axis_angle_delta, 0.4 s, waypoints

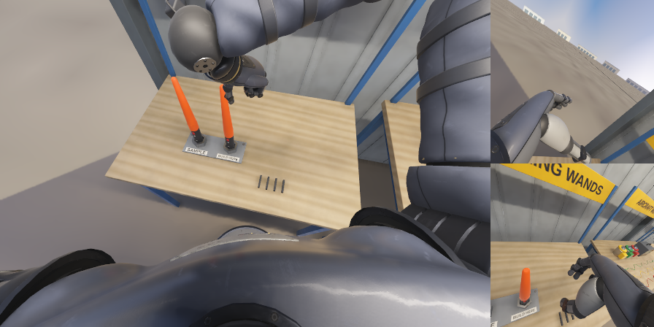R 469 -48 425, 19 8 -98, 48 -88 2, 46, tips 15 17 124, 24 77 126, 6 78 126, -10 40 66, -21 39 59. L 423 455 610, 93 -15 -34, -17 -98 -3, 96, tips 15 12 123, 21 -106 124, 4 -106 125, -13 -107 122, -28 -104 102. Base. Head -8 64. Camera 112 -9 747, 44 -6 -90, -14 -99 0

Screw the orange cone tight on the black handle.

right position: 0.0 0.2 0.0; gripper: 4.5; thumb: 0.0 0.0 0.0; index: 0.0 0.0 0.0; middle: 0.0 0.0 0.0; ring: 0.0 0.0 0.0; little: 0.0 0.0 0.0
left position: 0.0 0.0 0.0
base: 0.0 0.0 0.0
